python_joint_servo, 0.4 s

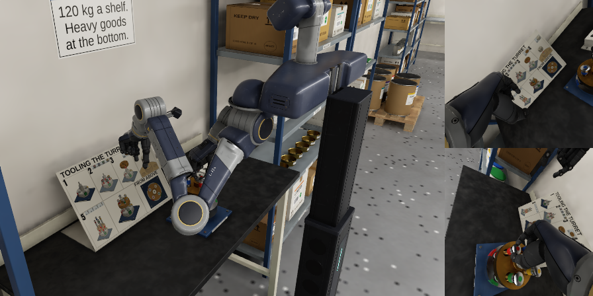R joints 11 72 -99 109 43 -60 48, 330 118 212, -1 1 -100, 50 87 1, 11, tips 15 28 124, 15 63 126, 7 45 63, -10 43 56, -22 42 51. L joints 83 57 -55 118 68 -96 2, 405 331 341, 0 0 -100, -97 26 0, 24, tips 15 -19 125, 15 -74 125, 6 -43 74, -10 -40 66, -21 -39 60. Torso joints 754. Base. Camera -391 1029 892, 51 -74 -44, -81 -58 2
right.servo_j([0.189, 1.259, -1.733, 1.909, 0.758, -1.045, 0.841])
right.gripper.move(0.011)
right.move_thumb(0.015, 0.028, 0.124)
right.move_index(0.015, 0.063, 0.126)
right.move_middle(0.007, 0.045, 0.063)
right.move_ring(-0.010, 0.043, 0.056)
right.move_little(-0.022, 0.042, 0.051)
left.servo_j([1.441, 0.994, -0.968, 2.064, 1.194, -1.668, 0.028])
left.gripper.move(0.024)
left.move_thumb(0.015, -0.019, 0.125)
left.move_index(0.015, -0.074, 0.125)
left.move_middle(0.006, -0.043, 0.074)
left.move_ring(-0.010, -0.040, 0.066)
left.move_little(-0.021, -0.039, 0.060)
torso.move(0.754)
base.move(0.000, 0.000, 0.000)

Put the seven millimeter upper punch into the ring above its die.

right.servo_j([0.188, 1.253, -1.760, 1.898, 0.738, -1.023, 0.853])
right.gripper.move(0.000)
right.move_thumb(0.016, 0.043, 0.120)
right.move_index(0.017, 0.050, 0.121)
right.move_ring(-0.010, 0.043, 0.055)
right.move_little(-0.021, 0.041, 0.052)
left.move_middle(0.006, -0.044, 0.073)
